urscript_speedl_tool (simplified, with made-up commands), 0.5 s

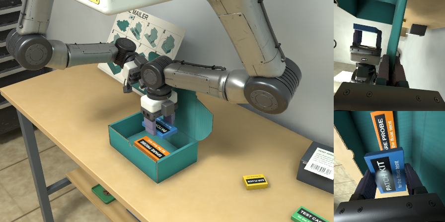R -23 648 955, 0 100 0, 76 0 65, 56. L -47 593 1097, 58 34 -74, 79 0 62, 7. Base. Camera 773, 0 53 85, 100 0 0

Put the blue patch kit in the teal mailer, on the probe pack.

right: speedl(in_tool([0.066, 0.003, 0.163, 0.00, 0.00, 0.00]), a=5)
right: rq_move(128)
left: speedl(in_tool([0.000, 0.000, 0.000, 0.00, 0.00, 0.00]), a=5)
left: rq_move(241)
set_base([0.000, 0.000, 0.000])
